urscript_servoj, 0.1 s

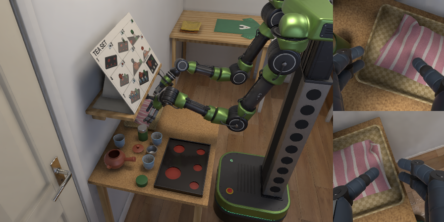R joints -14 16 92 24 -62 104, 687 -65 70, 55 -13 -82, -26 -97 -2, 29, tips 0 -23 146, 12 23 147, -12 22 147. L joints -1 14 96 34 -70 92, 681 165 72, 55 11 -83, 22 -97 1, 74, tips 0 46 145, 12 -45 147, -12 -45 147. Torso joints 573. Base. Camera 314 1288 1070, 17 -75 -64, -98 -22 0
servoj([-0.2472, 0.2817, 1.6011, 0.4199, -1.0755, 1.8154]) # right
rq_move(197) # right
set_thumb([0.000, -0.023, 0.146]) # right
set_index([0.012, 0.023, 0.147]) # right
set_middle([-0.012, 0.022, 0.147]) # right
servoj([-0.0262, 0.2376, 1.6710, 0.5912, -1.2269, 1.6002]) # left
rq_move(105) # left
set_thumb([0.000, 0.046, 0.145]) # left
set_index([0.012, -0.045, 0.147]) # left
set_middle([-0.012, -0.045, 0.147]) # left
set_torso([0.573])
set_base([0.000, 0.000, 0.0000])

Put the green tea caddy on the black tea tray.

servoj([-0.1862, 0.1524, 1.8223, 0.3992, -1.1770, 1.8645]) # right
rq_move(198) # right
set_thumb([0.000, -0.024, 0.146]) # right
set_index([0.012, 0.022, 0.147]) # right
set_middle([-0.012, 0.023, 0.147]) # right
servoj([0.0439, 0.2196, 1.8068, 0.5708, -1.3616, 1.6808]) # left
rq_move(104) # left
set_thumb([0.000, 0.047, 0.145]) # left
set_index([0.012, -0.046, 0.147]) # left
set_base([0.000, 0.000, 0.0001])
